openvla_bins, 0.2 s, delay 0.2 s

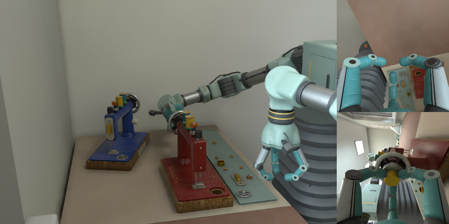R 43 34 1403, 18 27 -95, 46 83 32, 29, tips 0 -24 133, 19 11 132, -19 11 133. L 274 165 931, 3 96 29, -91 14 -38, 33, tips 0 24 133, 21 -12 132, -21 -12 132. Base. Camera 600, -3 -96 -29

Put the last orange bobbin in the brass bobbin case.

128 128 128 144 152 44 20 128 136 124 119 123 121 139 122 121 128 128 128 128 128 128 60 128 128 128 128 128 128 128 128 128 128 128 128
